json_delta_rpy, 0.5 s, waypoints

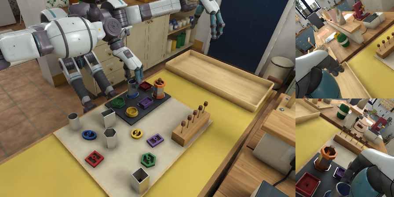R 593 -53 105, 1 2 -100, 100 10 1, 27, tips 22 32 153, 30 79 155, 6 79 153. L 672 323 296, 0 0 -100, -100 4 0, 119, tips 21 14 152, 30 -130 154, 6 -130 154. Camera 1202 -523 651, -56 52 -64, 66 75 4

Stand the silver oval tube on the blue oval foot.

{"right": {"position": {"x": 0.5, "y": -2.7, "z": -13.4}, "rotation": {"roll": -0.1, "pitch": 0.3, "yaw": -0.1}, "grip": 0.10, "thumb": {"thumb_x": 3.3, "thumb_y": 37.6, "thumb_z": -13.2}, "index": {"index_x": -0.9, "index_y": -26.0, "index_z": -9.9}, "middle": {"middle_x": 0.6, "middle_y": -10.5, "middle_z": -3.8}}, "left": {"position": {"x": 1.5, "y": -1.3, "z": -0.6}, "rotation": {"roll": -0.1, "pitch": -0.1, "yaw": 0.5}}}
